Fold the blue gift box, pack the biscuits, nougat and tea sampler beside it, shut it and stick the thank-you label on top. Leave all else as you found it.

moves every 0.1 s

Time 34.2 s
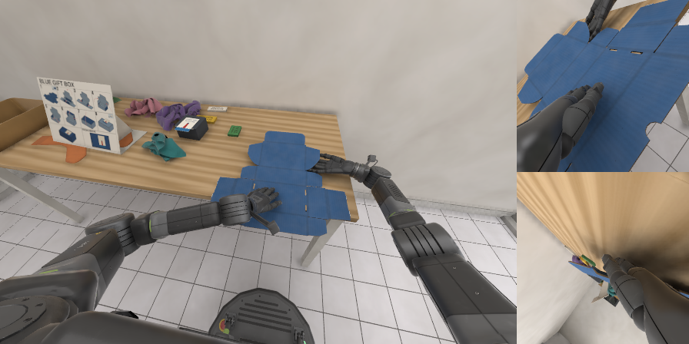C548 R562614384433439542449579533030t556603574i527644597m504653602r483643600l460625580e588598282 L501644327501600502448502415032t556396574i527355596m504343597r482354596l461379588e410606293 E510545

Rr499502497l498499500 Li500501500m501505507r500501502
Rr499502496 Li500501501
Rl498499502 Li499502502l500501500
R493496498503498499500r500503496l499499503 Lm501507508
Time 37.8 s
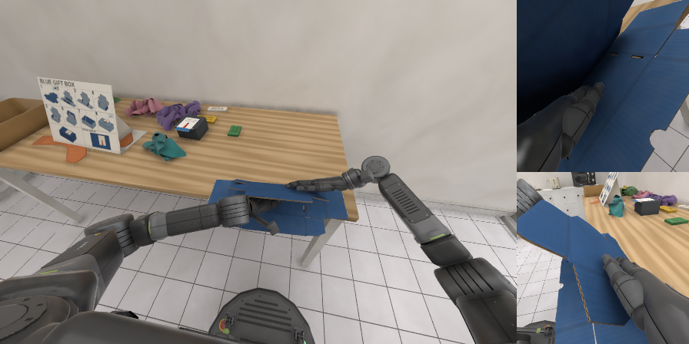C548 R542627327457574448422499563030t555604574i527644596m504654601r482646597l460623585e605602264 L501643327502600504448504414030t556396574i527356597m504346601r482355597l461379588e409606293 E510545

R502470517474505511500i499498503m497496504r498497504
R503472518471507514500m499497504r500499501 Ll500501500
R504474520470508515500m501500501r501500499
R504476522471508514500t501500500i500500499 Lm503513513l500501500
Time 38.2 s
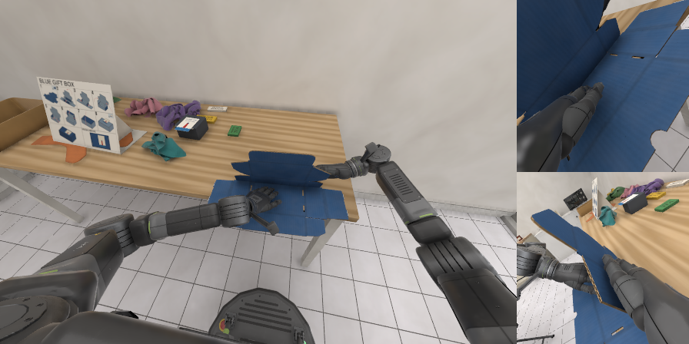C548 R543615333440538430428510568028t555604574i526643598m503652603r482644598l460623585e599599274 L501643327502600504448505414030t556396574i527356597m505347602r482355597l461382591e409606293 E510545

R504478525471510513500m502502498 Ll499496495
R504482527472512512500t499500500m501501499
R503484528472513512500t499500500
R502486528473514511500
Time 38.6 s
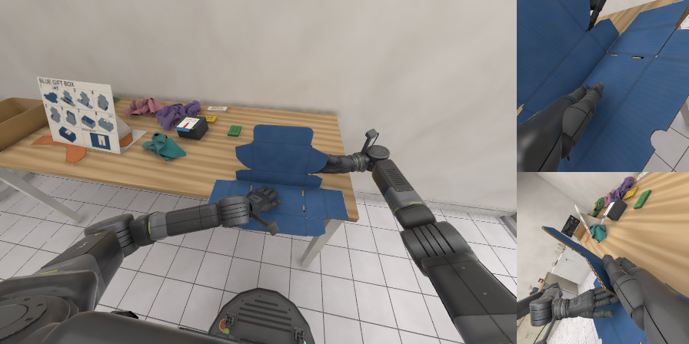C548 R544606345425498434436527572029t555604574i526643597m504653602r482644597l460623585e592596281 L501643327502600504448505414030t556396574i527356597m505346602r482355597l461380589e409606293 E510545

R502490528473515511500
R502494523478513509500 Lm503514513
R501497512488507505500
hold
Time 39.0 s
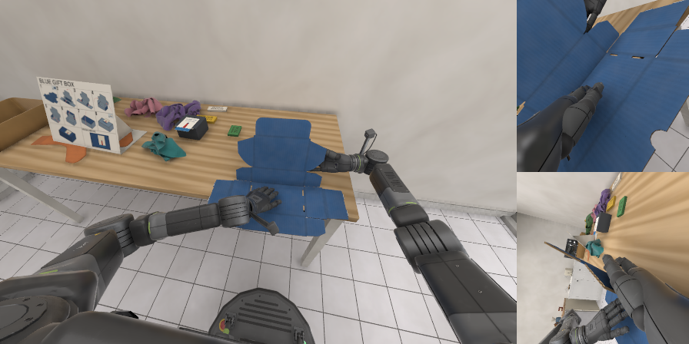C548 R544603353418475449443539573029t555604574i526643597m504653602r482644597l460623585e589596282 L501643327502600504448505414030t556396574i527356597m505347602r482355597l461380588e409606293 E510545

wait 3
Lm502513513
R501501501
hold
Lm503513512
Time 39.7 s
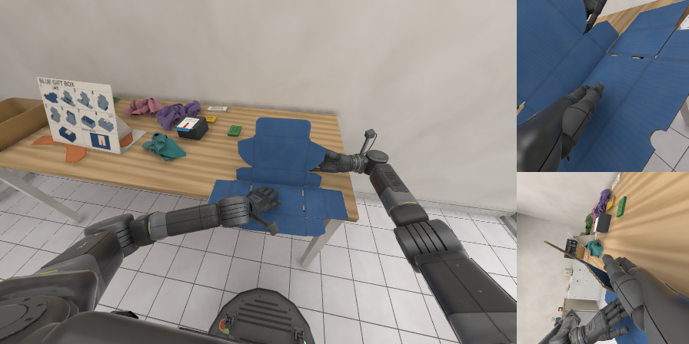C548 R544603353418475449443539573029t555604574i526643597m504653602r482644597l460623585e589596283 L501643327502600504448505415030t556396574i527356597m504346602r482355597l461379588e409606293 E510545

hold
hold
R526500495500505500500e519501487
R552500490500510500500
R567501484499512500500
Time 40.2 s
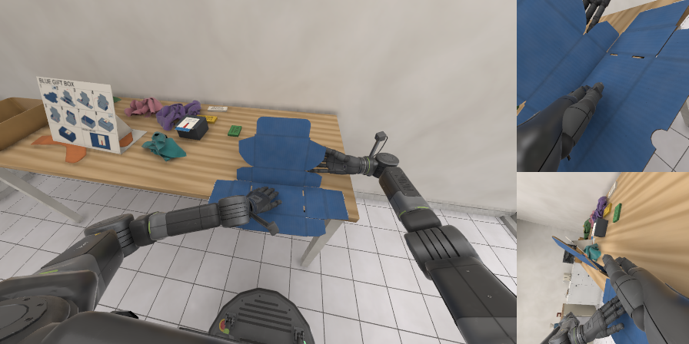C548 R554604351414475455449539576029t555604574i526643597m504653602r482644597l460623585e596597278 L501643327502600504448505415030t556396574i527356597m505347602r482355597l461379588e410606293 E510545

R562501480501510499500 Lm502513513
R550504473510503492500
R536506466519495485500 L498507498
R524508460523490481500 L500502501
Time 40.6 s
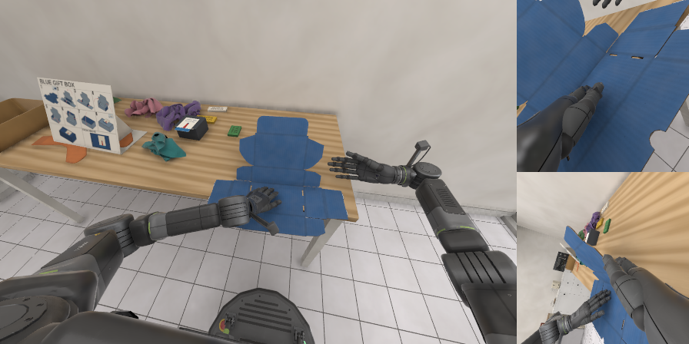C548 R575606341410490457457533584029t555604574i526643597m504653602r482644597l460623585e608597266 L501643327502600504448505415030t556396574i527356597m504346602r482355597l460379588e409606293 E510545

R519510455525489480500e528494465 L501496503494502503500m503514513
R516511452525488479500 L500484501495510502500
R515511451525488478500 L497472500497519501500m503511509
R510512452525488479500 L494465503499524500500m502507506
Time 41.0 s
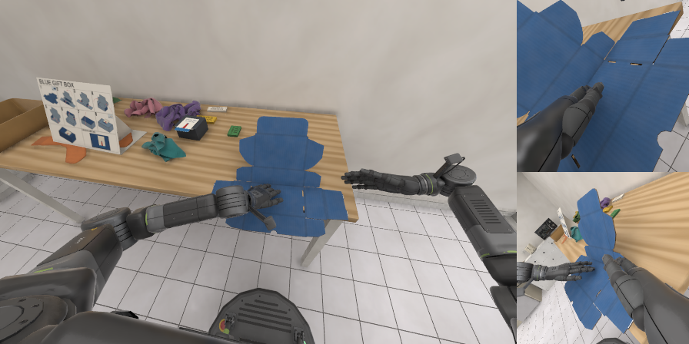C548 R582612321422533448451517585029t555604574i526643597m504653602r482644597l460623585e619595249 L501637327501600501438502422023t556396574i527356597m506359614r482355597l460379588e407602296 E510545

R502515453526489481500 L492462509500525499500m499493494
R486523455527491486500 L490463512500524498500m498487488
R472530457528493491500 L489464515500523498500m498488488
R463534459528494494500 L489465516500523498500
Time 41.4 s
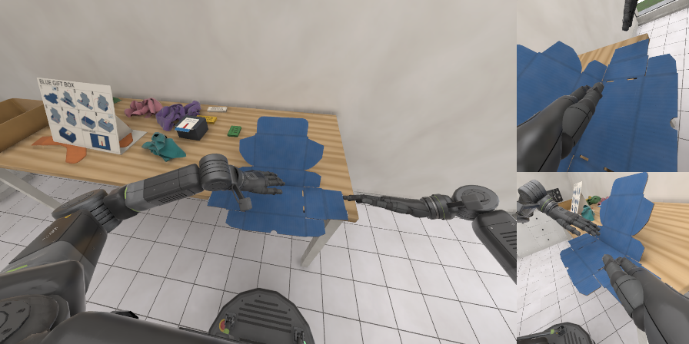C548 R579623303439568459442497581029t555604574i526643597m504653602r482644597l460623585e625593227 L498622332503600501415503447028t556396574i526356597m505349604r482355597l460379588e400589301 E510545

R460536461528494495500e500500449 L490464516500523497500l500501500
R458537462527494495500e495503452 L490465516501523497500
R457538462527494495500 L491467515501522497500l500501500
R456536466527495495500 L494479509500514499500l499496495
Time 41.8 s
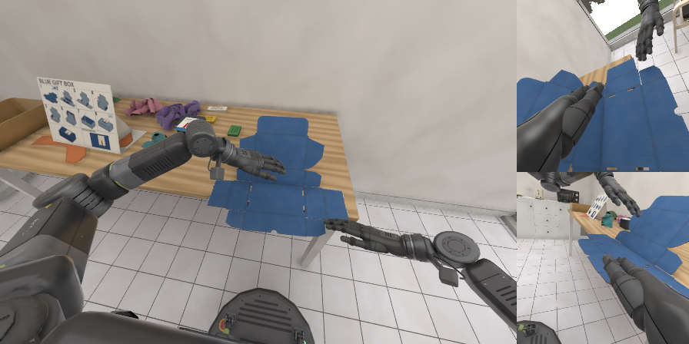C548 R562639288448584484434471569029t555604574i526643597m504653602r482644597l460623585e623594207 L494608339507600501403507477029t556396574i526356597m505347602r482355597l461382591e398580304 E510545

R454536471526495496500 L497492503500506499500
R450533483522497500500 L499500499500501500500
R445530494517498504500
R442527503513499506500 L500500500
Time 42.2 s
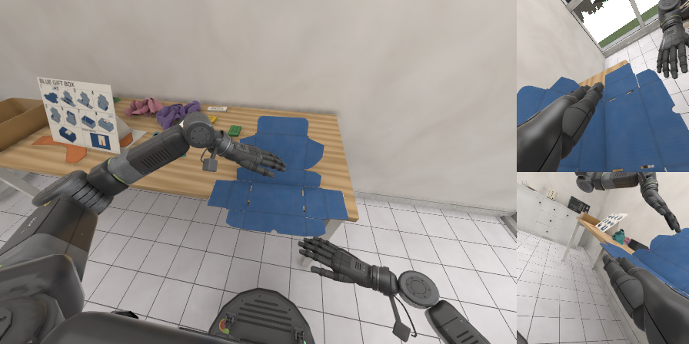C548 R542653282449585509431452554029t555604574i526643597m504653602r482644597l460623585e609607196 L494606340508600501402508482029t556396574i526356597m505347602r482355597l460380589e399580305 E510545

R442526508512499506500
R440526509513499506500
R445523508512499506500
R464514505507500504500
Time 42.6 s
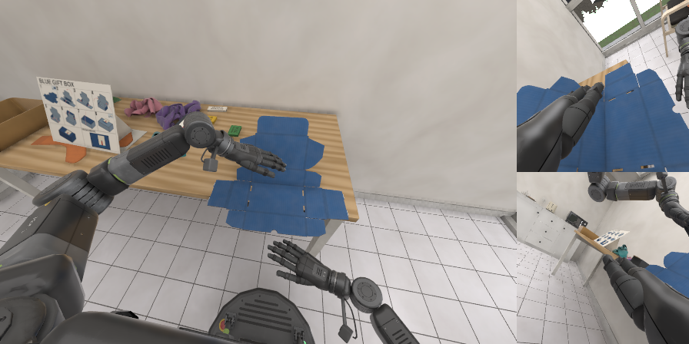C548 R518663285441578523435438543029t555604574i526643597m504653602r482644597l460623585e589622197 L494606340508600501402508482029t556396574i526356597m505347602r482355597l460380588e399579305 E510545

hold
R500501500501500500500
hold
hold
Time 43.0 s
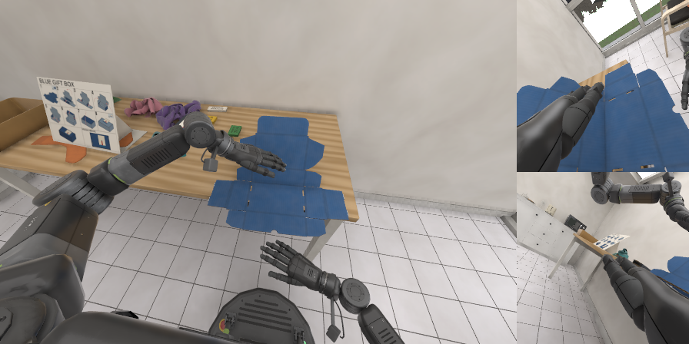C548 R514665286440576525435436541029t555604574i526643597m504653602r482644597l460623585e586624197 L494606340508600501402508482029t556396574i526356597m505347602r482355597l460380588e399580305 E510545

hold
R500499500
hold
L501499501
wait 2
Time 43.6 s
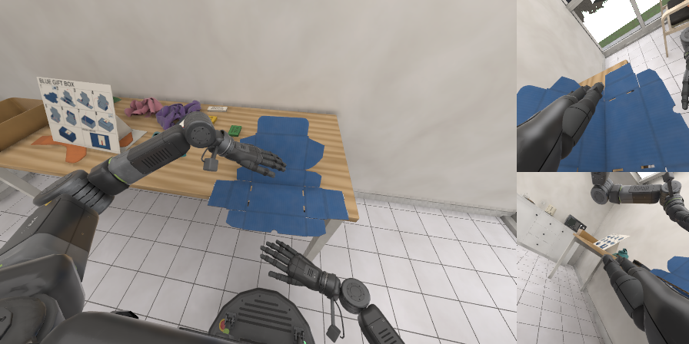C548 R514665286440576525435436541029t555604574i526643597m504653602r482644597l460623585e586624197 L494606340508600501402508482029t556396574i526356597m505347602r482355597l460379588e399579305 E510545

L500500500
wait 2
Lt504502500i500501501l501500500
Lt523521509i498504504m500503502r500500501
Lt529553525i496508507m500506504r502504504l502499499
Lt508584537i496510508m499517506r503508505l504497497
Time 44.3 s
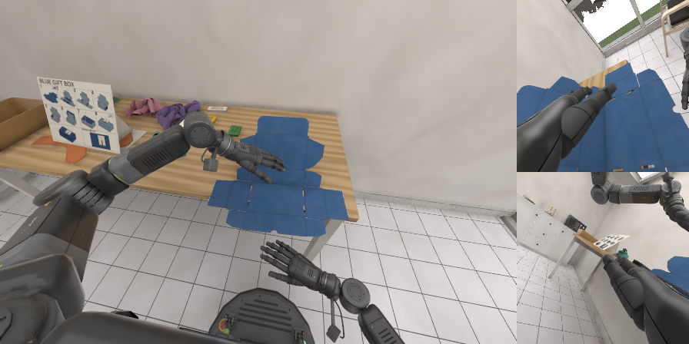C548 R515665286440576525435436541029t555604574i526643597m504653602r482644597l460623585e586624197 L494606340508600501402508482047t578418586i524361601m505351604r483356599l462381590e399580305 E510545

Lt464599531i497509506m499517504r504508504l506496495
Lt436584510m500510500r503508503l506495494
Lt448552494m500504499r502506502
Lt470525488m500503500
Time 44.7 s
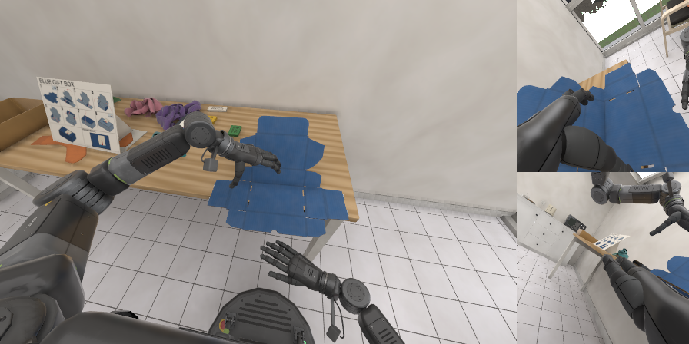C548 R515665286440576525435436541029t555604574i526643597m504653602r482644597l460623585e586624197 L494606340508600501402508482096t526527615i521370607m504367608r487368604l468376585e399580305 E510545

Lt493510491
Lt493504496m500501500
L501500501500501500500t497500500i500502501m500501500r500504503l501502502
L503501502500502501500t498494504i499505503m500503501
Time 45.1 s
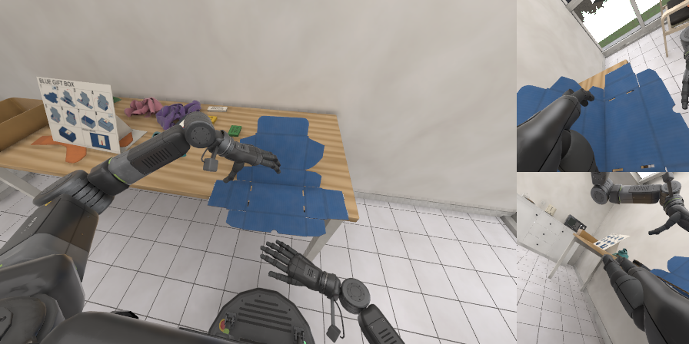C548 R515665286440576525435436541029t555604574i526643597m504653602r482644597l460623585e586624197 L494606340508600501402508483096t515536607i521370607m504370608r488370605l470377586e399580305 E510545

L505502503500503501500t501498501i500503502m500502502r500502502l501502503
L506502503500503501500t500497503i500504503m500504504r500504504l500501501
L505502502500503501500t500492506i500508507m500509508r500504504l501504504
L504502502500503502500t500494505i500500501m500501500r500504503l500501501
